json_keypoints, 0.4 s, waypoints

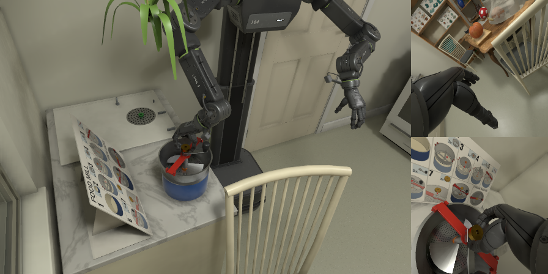R 464 -451 200, 0 0 -100, -62 -79 0, 37, tips 13 14 104, 20 64 105, 5 63 105, -8 34 52, -18 33 46. L 534 159 256, 0 0 -100, -100 0 0, 81, tips 13 10 103, 18 -89 104, 3 -89 105, -11 -90 102, -24 -88 86. Base. Camera 1180 -667 898, -70 28 -65, 33 94 6
{"right": {"points": [464.1, -450.7, 319.9, 481.5, -428.2, 199.9, 446.3, -473.1, 199.9], "thumb": [12.6, 14.0, 104.5], "index": [20.2, 64.0, 105.2], "middle": [5.4, 63.4, 104.9], "ring": [-7.9, 34.2, 51.6], "little": [-17.5, 32.5, 46.4]}, "left": {"points": [533.8, 159.0, 376.5, 483.3, 159.1, 256.6, 583.9, 159.0, 256.4], "thumb": [12.6, 10.3, 103.3], "index": [17.7, -89.0, 104.3], "middle": [3.3, -89.5, 105.3], "ring": [-10.6, -90.1, 102.1], "little": [-23.7, -87.8, 85.8]}, "base": [0.0, 0.0, 0.000]}

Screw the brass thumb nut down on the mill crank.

{"right": {"points": [462.9, -450.3, 320.0, 462.8, -421.9, 200.0, 462.3, -479.1, 200.0], "thumb": [12.6, 14.1, 104.5], "index": [20.2, 64.4, 105.1], "middle": [5.4, 63.3, 104.8], "ring": [-7.9, 34.1, 54.7], "little": [-17.5, 32.8, 48.7]}, "left": {"points": [533.4, 159.1, 376.6, 482.8, 159.2, 256.8, 583.4, 159.2, 256.5]}, "base": [0.0, -0.1, 0.000]}
